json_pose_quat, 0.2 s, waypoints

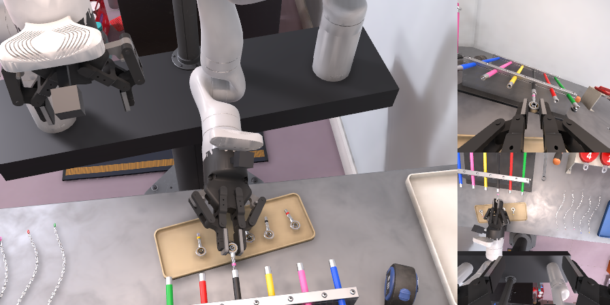R 421 -185 1155, 0 0 -100, 0 -100 0, 85. L 514 -29 896, 99 -15 -8, -12 -93 34, 17. Camera 836 -104 1609, -56 13 -82, 23 97 -1
{"right": {"position": [0.421, -0.185, 1.155], "rotation": [0.000, -1.000, 0.000, 0.000], "gripper": 0.085}, "left": {"position": [0.514, -0.029, 0.896], "rotation": [0.168, 0.731, 0.072, 0.658], "gripper": 0.017}}

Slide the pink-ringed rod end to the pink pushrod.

{"left": {"position": [0.513, -0.029, 0.896], "rotation": [0.221, 0.722, 0.122, 0.644], "gripper": 0.009}}
